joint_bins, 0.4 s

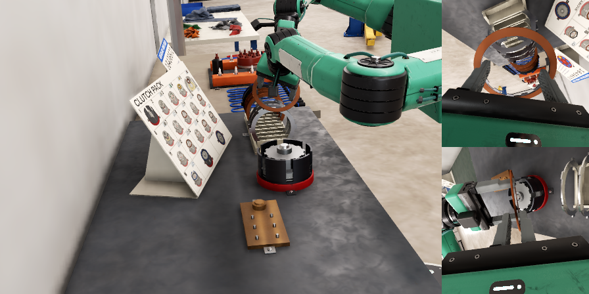R joints 117 61 -108 130 -74 39 -108, 485 -115 1130, 26 69 -68, 0 -70 -71, 15. L joints 92 33 -87 113 -78 49 -44, 505 -56 1079, -1 -70 -71, 86 -37 35, 81. Torso joints 642. Camera 699 1196 1450, -2 -92 -39, -100 5 -7

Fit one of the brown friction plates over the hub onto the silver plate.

135 118 128 119 136 164 124 36 139 126 116 125 127 162 116 194 128
